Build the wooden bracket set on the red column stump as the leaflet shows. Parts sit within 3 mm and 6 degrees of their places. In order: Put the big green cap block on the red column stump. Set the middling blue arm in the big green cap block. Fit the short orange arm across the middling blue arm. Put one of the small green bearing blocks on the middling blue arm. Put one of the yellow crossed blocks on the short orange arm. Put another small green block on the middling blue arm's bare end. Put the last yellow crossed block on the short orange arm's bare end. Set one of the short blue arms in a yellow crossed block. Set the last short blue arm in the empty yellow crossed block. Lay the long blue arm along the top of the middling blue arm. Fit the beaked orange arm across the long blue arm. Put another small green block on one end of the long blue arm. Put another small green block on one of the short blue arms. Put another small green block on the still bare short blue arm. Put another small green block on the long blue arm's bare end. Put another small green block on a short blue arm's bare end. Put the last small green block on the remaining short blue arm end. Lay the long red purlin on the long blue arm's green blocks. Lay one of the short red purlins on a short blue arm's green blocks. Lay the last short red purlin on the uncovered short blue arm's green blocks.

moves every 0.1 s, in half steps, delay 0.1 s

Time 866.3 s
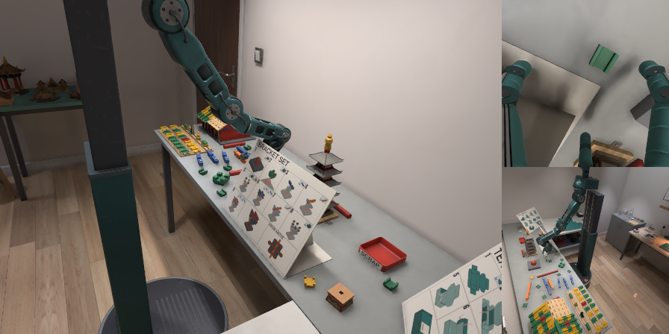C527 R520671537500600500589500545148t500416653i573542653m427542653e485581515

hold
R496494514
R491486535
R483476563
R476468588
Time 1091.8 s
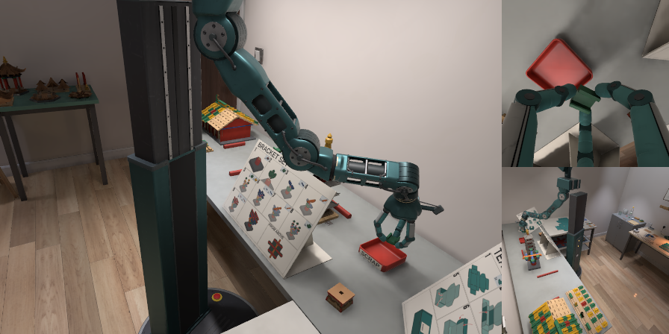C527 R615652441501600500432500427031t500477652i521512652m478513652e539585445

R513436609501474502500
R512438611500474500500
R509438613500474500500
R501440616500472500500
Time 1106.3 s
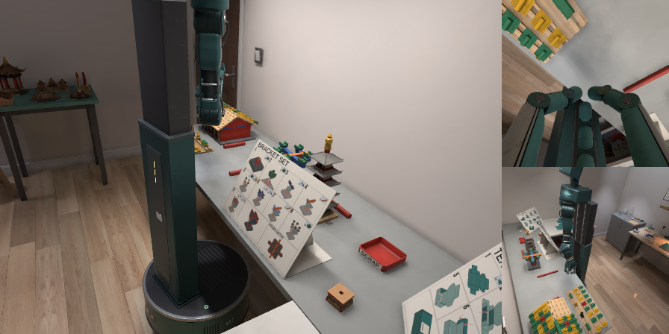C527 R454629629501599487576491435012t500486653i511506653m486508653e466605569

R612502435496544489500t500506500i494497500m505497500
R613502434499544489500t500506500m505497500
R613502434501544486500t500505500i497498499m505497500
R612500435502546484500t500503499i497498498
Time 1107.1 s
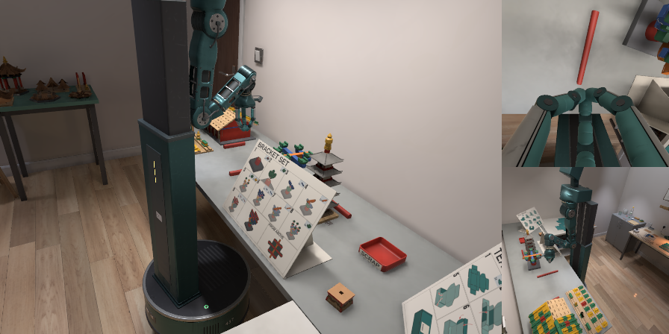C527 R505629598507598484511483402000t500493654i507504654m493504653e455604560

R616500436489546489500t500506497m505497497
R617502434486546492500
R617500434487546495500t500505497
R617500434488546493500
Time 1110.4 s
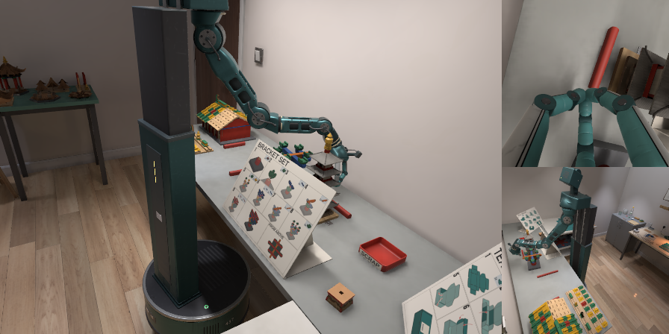C527 R598664543502590456406487469000t500492652i507504653m493504653e515603566

Rt500495500i504503500m494503500
Rt500496500
Ri503502500m494503500
Rm494503499
Rt500501500m494503499
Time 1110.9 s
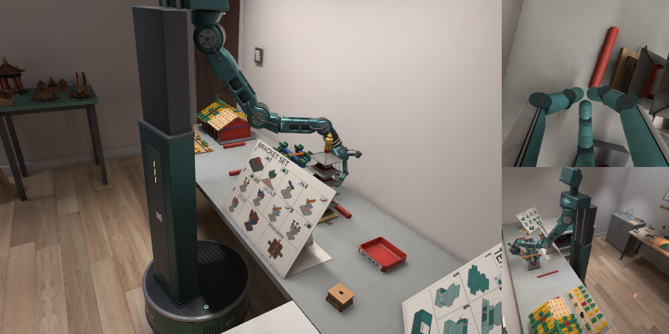C527 R598664543502590456406487469009t500488652i510506653m488507652e515602566

Ri499500500m494503499
Rm493504500
Rm492505501
Rt500501500m491505501
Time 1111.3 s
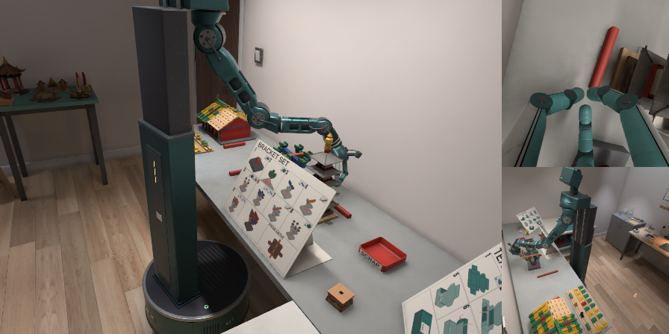C527 R598664543502590456406487469013t500489652i510506653m481511651e515602566

hold
hold
hold
R500504487
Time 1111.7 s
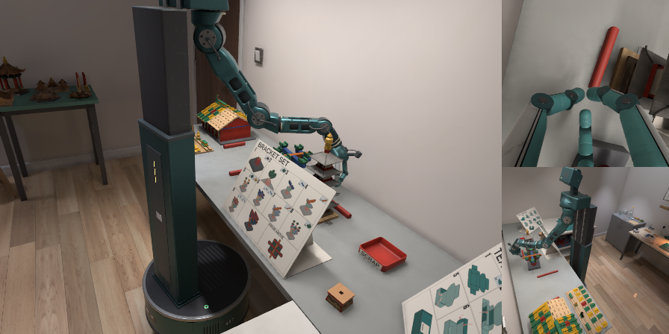C527 R598664543502590456406487469018t500490652i510505653m474515652e515602566

R501508473
R502510466
R502510466i499500500
R502512466
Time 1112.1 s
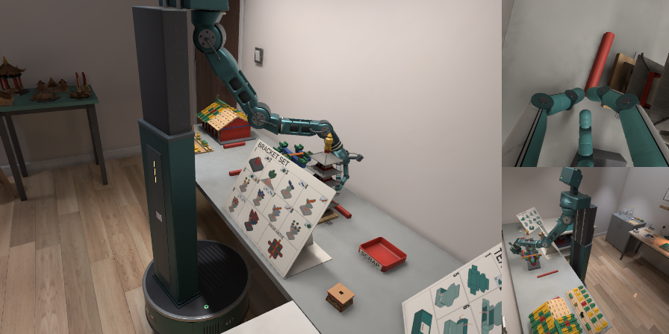C527 R598666538502590456406486469018t500490652i509505653m473515652e515602564

R502512466
R501512470
R501516473
R501524483
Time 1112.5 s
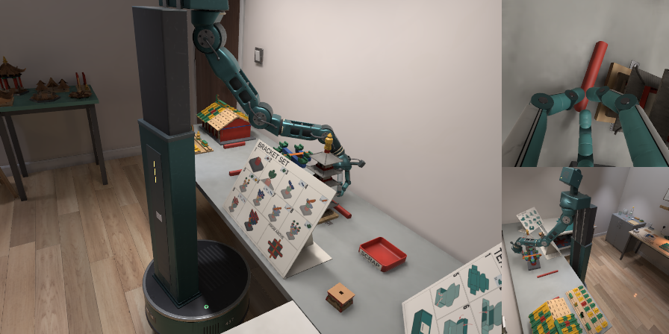C527 R598668531502590456406487469018t500490652i509505653m473515652e517601560

R499526494
R500516500
hold
R497506500m496502502
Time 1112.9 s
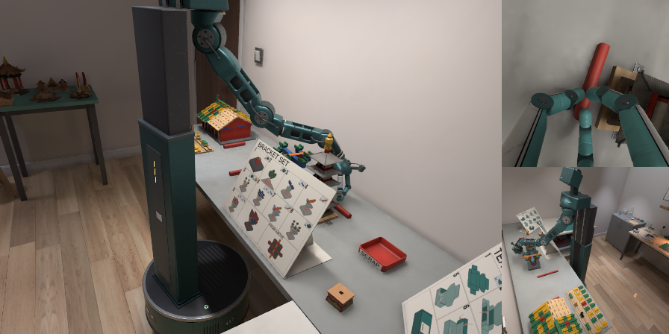C527 R599672529502590456406487469016t500490652i509505653m476514651e519599559

Rm495503502
Rm494503502
R497508500m493504502
Rm492504502
R497508500
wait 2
R496508518
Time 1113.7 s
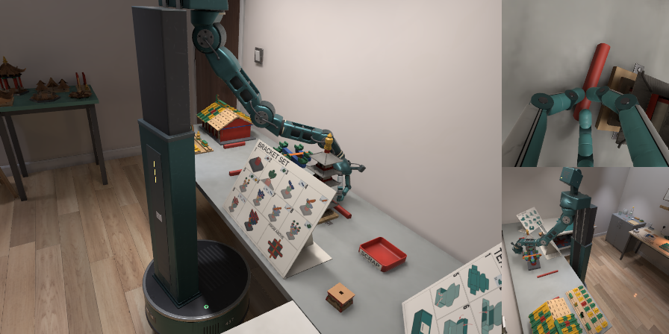C527 R599672529502590456406487469016t500490652i509505653m475514650e519599559

R497508533m494504502
R496508540
R498506542m495503502
R499500540m499501502
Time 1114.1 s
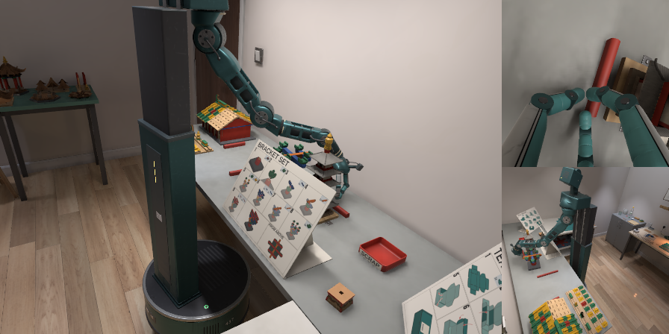C527 R598674535502590456406486469020t500490652i509505653m470517652e518600561

R499498540m502499501
R499500540m503498500
R499500540
R499500540m502499499
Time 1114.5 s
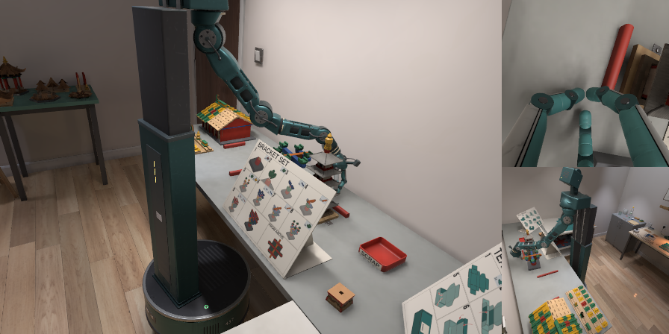C527 R598673544502590456406487469019t500490652i509505653m472516653e517601565

R500500538
R499500540
R499500540
R499500540
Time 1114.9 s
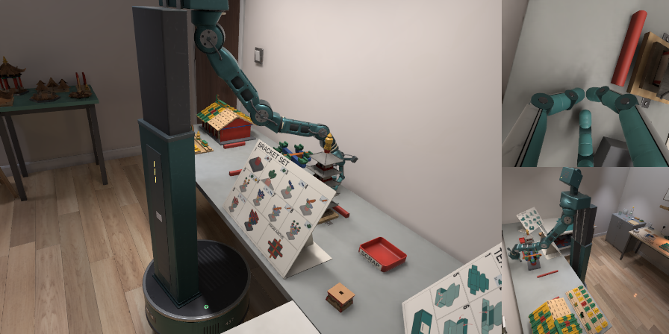C527 R598673553502590456406487469018t500490652i509505653m473516652e517601569

R500500538
R500500536
R500500533
R500500520
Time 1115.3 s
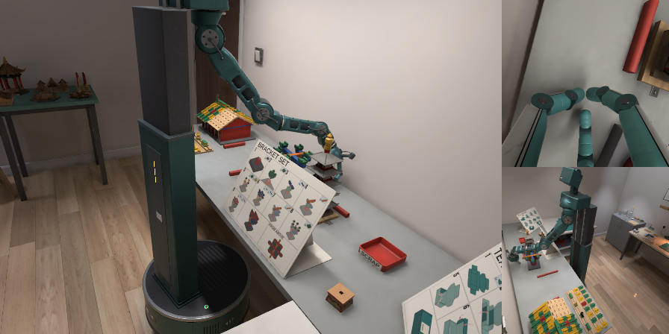C527 R598673561502590456406487469018t500490652i509505653m473516652e518600573

hold
hold
hold
R501496498
R500486500e498488499
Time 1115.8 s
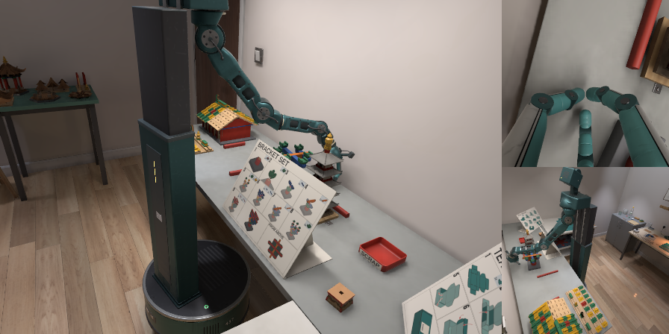C527 R598673563502590456406487469018t500490652i509505653m473516652e518600574

R500472500e500470500
R500458500e498462499
R500448500e496464499
R498452499e496464499
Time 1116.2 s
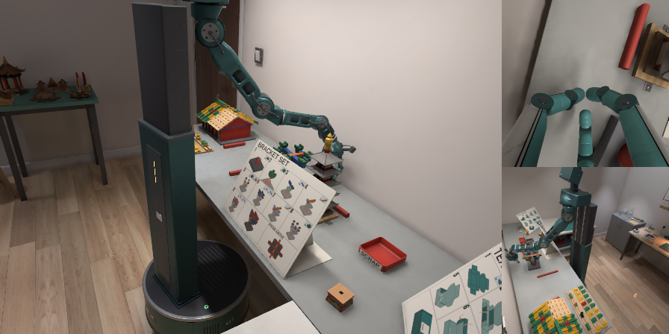C527 R598666563502590457406487469018t500490652i509505653m473516652e518595574

R500460500e498460499
R500464500e500460500
R500462500e500460500
R500460500e500460500
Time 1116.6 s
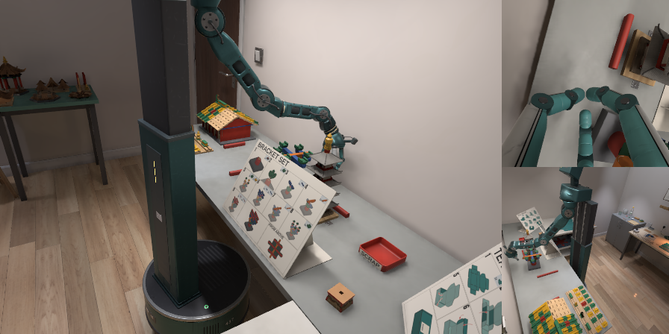C527 R598657563502590456406487469018t500490652i509505653m473516652e517587574

R500462500e500460500
R500462500e500460500
R500462500e500460500
R500468500e500460500
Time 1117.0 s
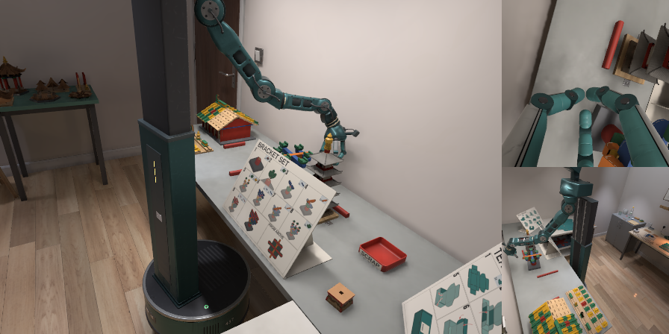C527 R598648563502590456406487469018t500490652i509505653m473516652e517578574

R500480500e504464501
hold
hold
hold
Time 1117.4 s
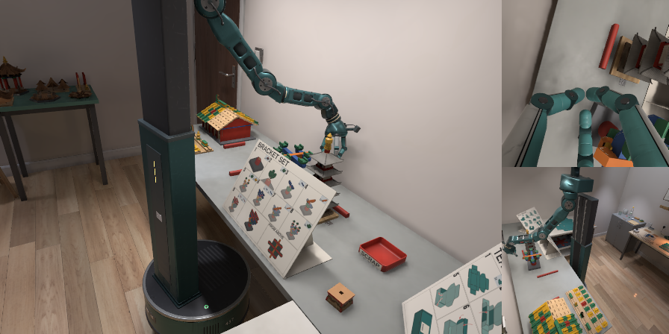C527 R598645563502590456406487469018t500490652i509505653m473516652e518571574

hold
hold
R484500518504500498500t500489500i509505500m509495500
R469502539510498497500t500484500i514508500m504498500
R454504565512488501500t500480500i518510500m498501500
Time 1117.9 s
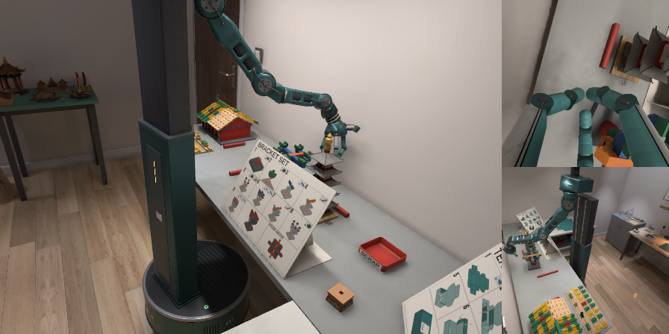C527 R597644564502591458406488468019t500488652i510506653m474515653e516573574

R443504585512474507500t500485500i515508500m493504500
R431508591513452515500
R424510590514434521500
R418516585511426524500
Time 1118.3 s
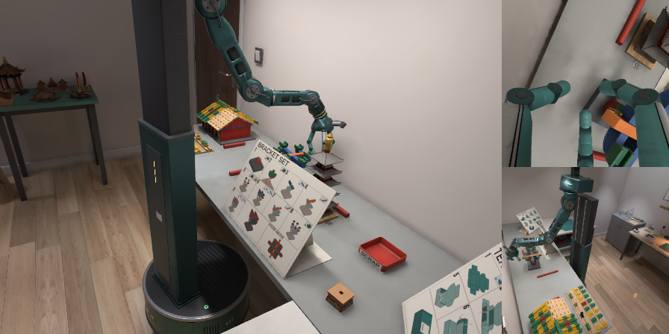C527 R585646581505594467415487449048t500467652i528516653m472516653e504580576

R411522578510426526500
R401528562511432524500
R393532546513434523500
R388536529512430520500
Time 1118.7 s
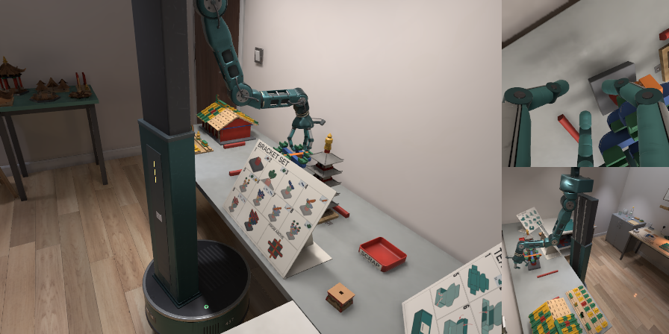C527 R568649597504597476451481415051t500466652i529517653m471517653e493584576

R384538516512424517500
R384540503513424515500
R387542492513430513500
R394542480514446508500
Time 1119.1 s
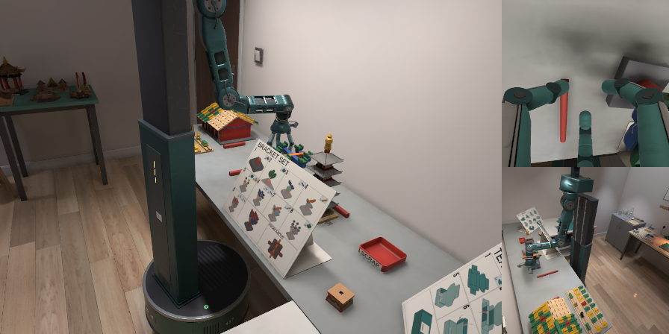C527 R540658603501599487512487402051t500466652i529517653m471517653e480588572

R404538473516464505500
R429528475513480503500
R452518480509488502500
R477510490504494501500
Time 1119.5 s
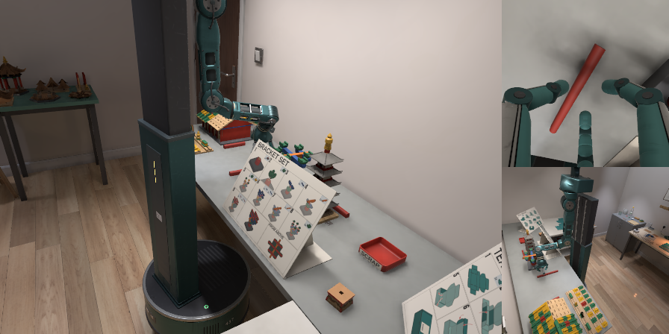C527 R520666598500600498541498409051t500466652i529517653m471517653e466589568

hold
hold
hold
R498514499
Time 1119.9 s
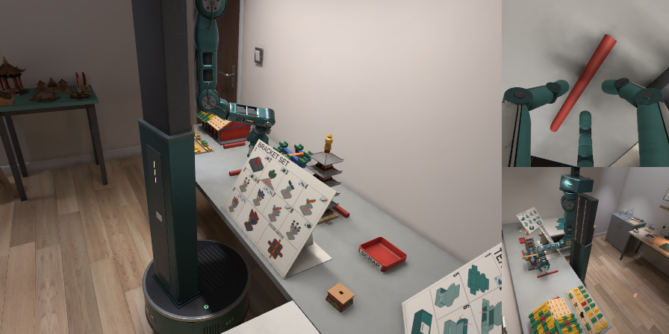C527 R517668597500600500544500410051t500466652i529517653m471517653e464589567

R500528497
R501534498
R500534500
R502532501
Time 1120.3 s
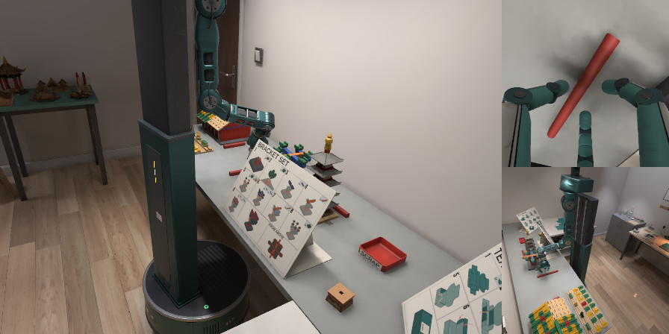C527 R517673597500600500544500410051t500466652i529517653m471517653e465589567

R500526500
R498514499
hold
hold
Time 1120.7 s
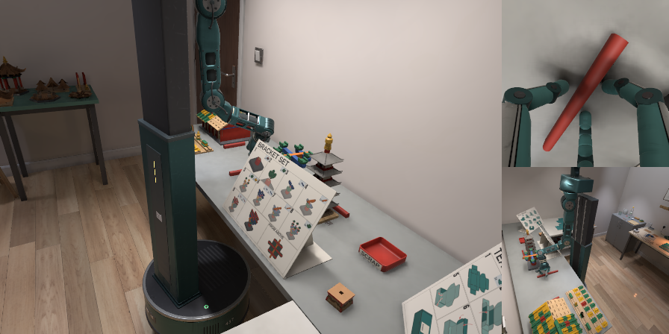C527 R517678597500600500544500410051t500466652i529517653m471517653e468589568

Rt500502500i497498500m503498500
Rt500508500i492496500m508496500
Rt500511500i489494500m511494500
Rt500511500i489494500m511494500
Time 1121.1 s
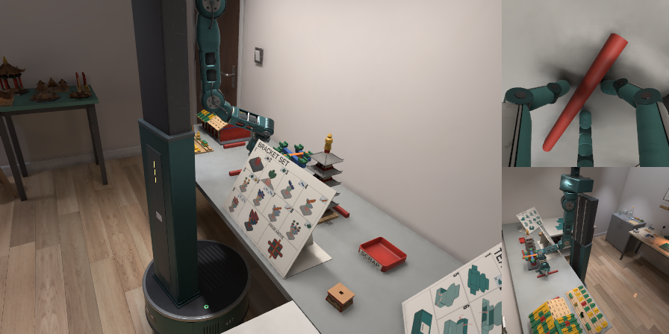C527 R517678597500600500544500410048t500467652i528516653m472516653e468589568

Rt500501500i498499499m503499499
Rt500504498i493496497m507496497
Rt500507497i491495495m509495495
Rm509495496
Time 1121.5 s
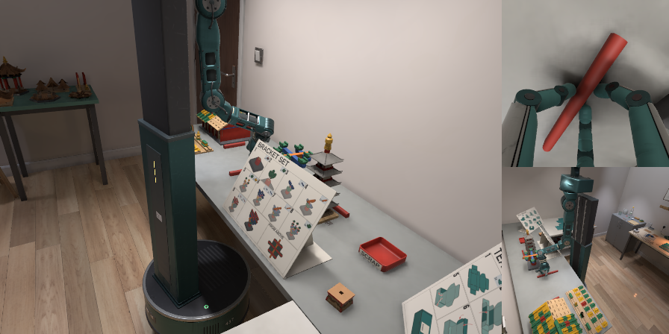C527 R517678597500600500544500410028t500476652i519511652m481511652e468589568

Rt500507498
hold
Ri496498499
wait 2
R502476501
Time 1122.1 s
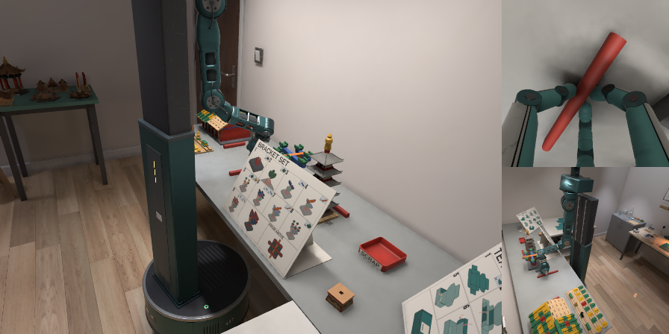C527 R517678597500600500544500410019t500477652i513508650m487508650e468589568

R502448501
R500418500
R498392499
R498378499
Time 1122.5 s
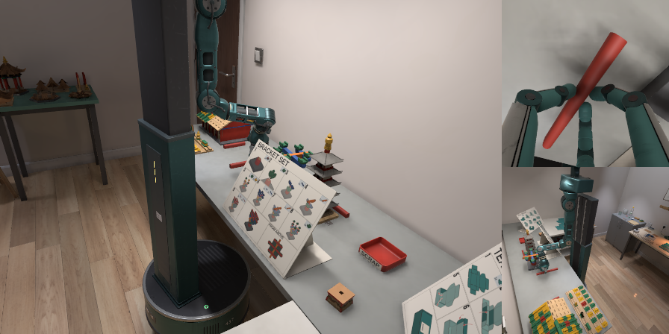C527 R517664597500600500544500410018t500477652i513507650m487507650e464589567

R501374498500504500500
R509376492500514503500
R523382480500528503500
R544410461500552500500
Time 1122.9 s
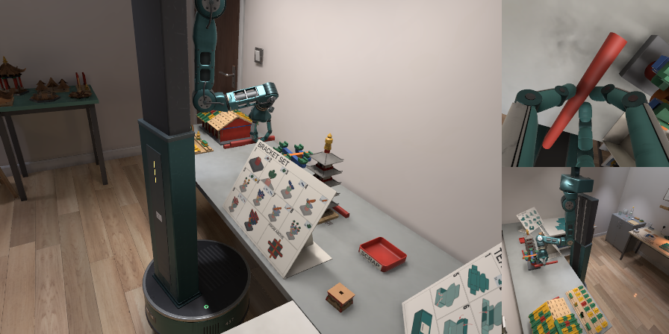C527 R518640596500600500540500408018t500477652i513507650m487507650e460589566

R560442443500576500500
R569470435500588500500
R571488431500590500500
R570498430498590499500
